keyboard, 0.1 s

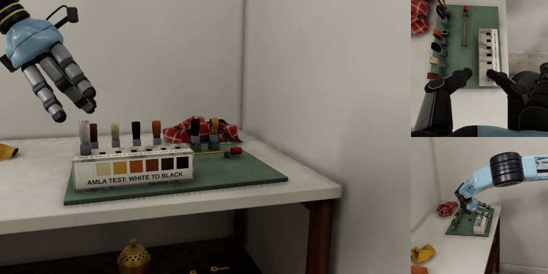R -237 78 673, 59 79 14, 25 -1 -97, 31, tips 0 -28 176, 30 124 157, 0 26 178, -30 125 157. Camera 246, 0 22 98, 100 0 0

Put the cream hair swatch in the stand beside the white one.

> w24
